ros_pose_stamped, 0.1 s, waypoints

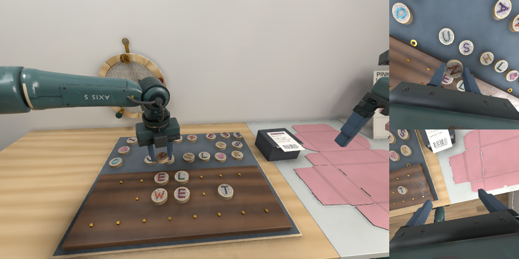R 352 -382 229, 13 -1 -99, 0 -100 1, 110. L 496 70 86, 12 4 -99, 26 -97 0, 41. Base. Camera 119 -6 413, 85 -6 -53, -7 -100 0
right_pose: {position: {x: 0.3525, y: -0.3823, z: 0.2290}, orientation: {x: 0.998, y: -0.002, z: 0.067, w: 0.006}}
right_gripper: {position: 0.1100}
left_pose: {position: {x: 0.4965, y: 0.0695, z: 0.0861}, orientation: {x: -0.989, y: -0.131, z: -0.064, w: 0.010}}
left_gripper: {position: 0.0406}
base: {forward: 0.0000, left: 0.0000, turn_left: 0.000}

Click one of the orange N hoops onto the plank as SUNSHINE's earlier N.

right_pose: {position: {x: 0.3530, y: -0.3821, z: 0.2291}, orientation: {x: 0.998, y: -0.003, z: 0.065, w: 0.005}}
left_pose: {position: {x: 0.4207, y: 0.0853, z: 0.0863}, orientation: {x: -0.958, y: -0.282, z: -0.058, w: 0.020}}
left_gripper: {position: 0.0305}
base: {forward: -0.0006, left: -0.0002, turn_left: 0.000}
